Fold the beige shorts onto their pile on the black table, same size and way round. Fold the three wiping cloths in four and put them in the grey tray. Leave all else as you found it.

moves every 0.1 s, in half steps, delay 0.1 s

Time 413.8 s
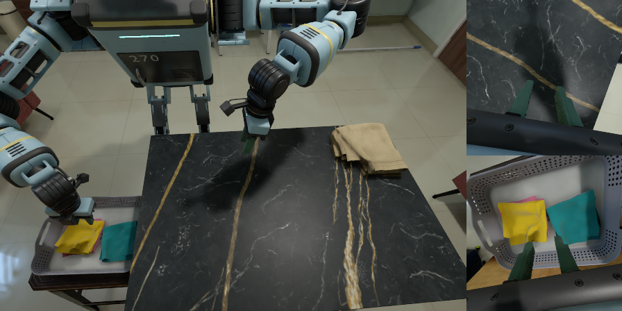C554 R383692325486599498599514507034e338614377 L512636361480598490492508599036e578571419

R502470502501502496500
R502456504501504496509 L500500500500500500508
R501444506501504494500
R501438510501504494509 L500500500500500500508
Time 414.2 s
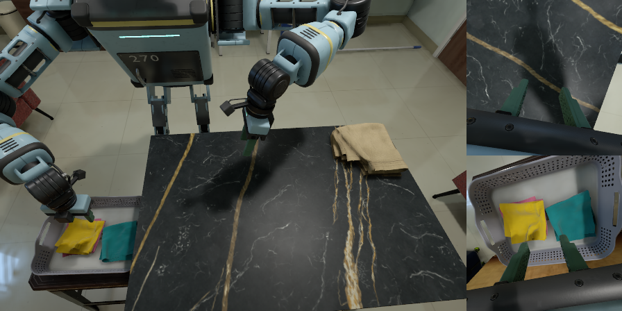C554 R384685325489599499599511505051e335611378 L512636361480598490492508599052e578571419

R500436512501506494500
R502438514499506494508 L500500500500500500508
R502440514501504494500
R502440514501504494506 L500500500500500500506
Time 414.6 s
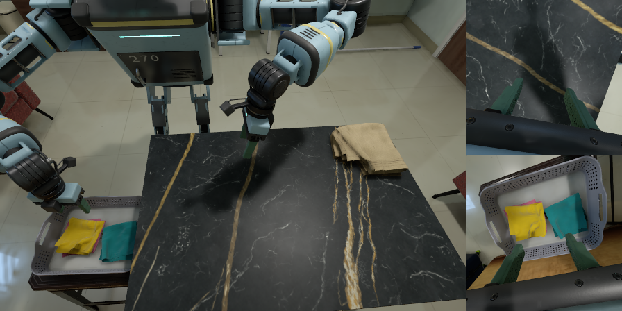C554 R384672328493600499600507501069e330605380 L512636361480598490492508599068e578571419

R498440518501504496500
R499440520500504498506 L500500500500500500506
R499442522500504498500
R497444527502504498506 L500500500500500500506
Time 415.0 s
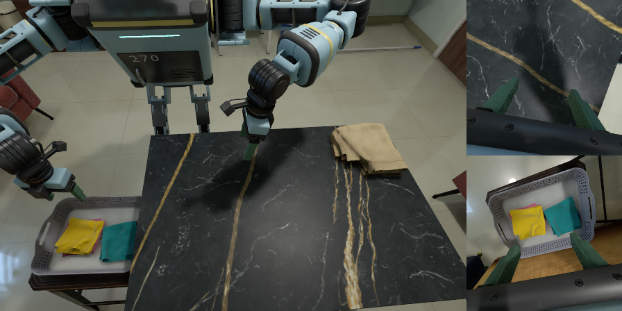C554 R384659332496600499600504498081e326600382 L512636361480598490492508599080e578571419

R498444529502504498500
R498444531500504498506 L500500500500500500506
R496446535502504498500
R497448537502504498505 L500500500500500500505
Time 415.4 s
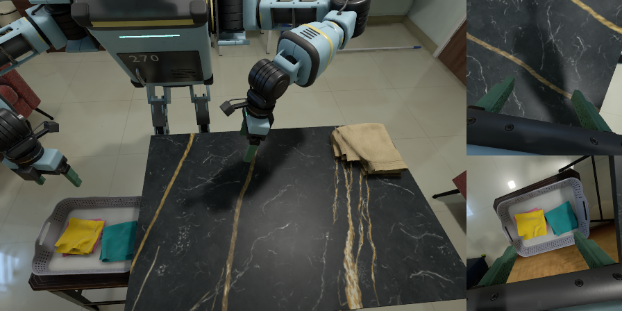C554 R384646338498600500600502495093e322596384 L512636361480597490492508599092e578571419

R496452533500504498500e482474514
R496460531500504498500
R497472523
R498482514
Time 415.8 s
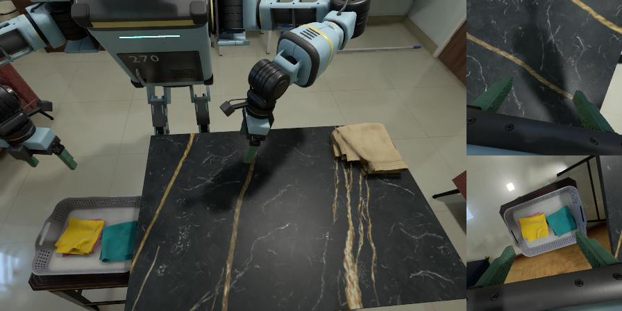C554 R383637345500600500600500492098e319592387 L512636361480597490492508599097e578572419

hold
hold
hold
R500500500
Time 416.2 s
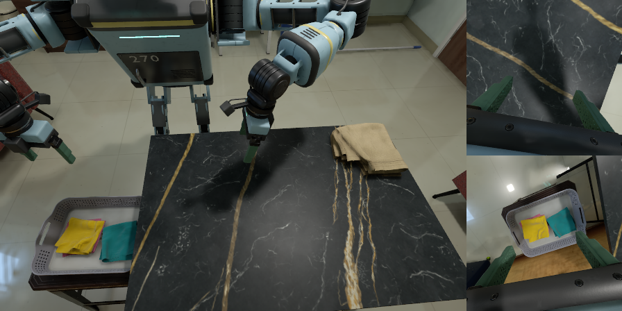C554 R383635346500600500600500492098e318592388 L512636361480597490492508599097e578572419

hold
hold
hold
hold
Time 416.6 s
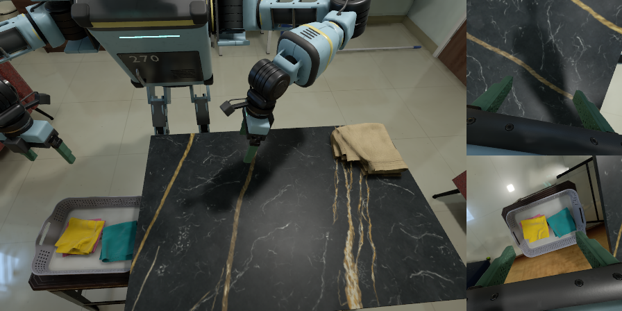C554 R383635346500600500600500492098e318592388 L512636361480597490492508599097e578572419

hold
hold
hold
hold
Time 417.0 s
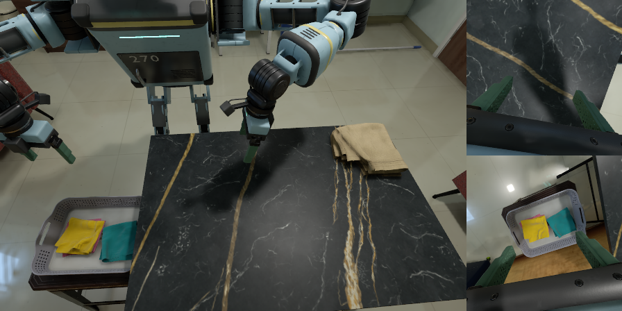C554 R383635346500600500600500492098e318592388 L512636361480597490492508599097e578572419

done
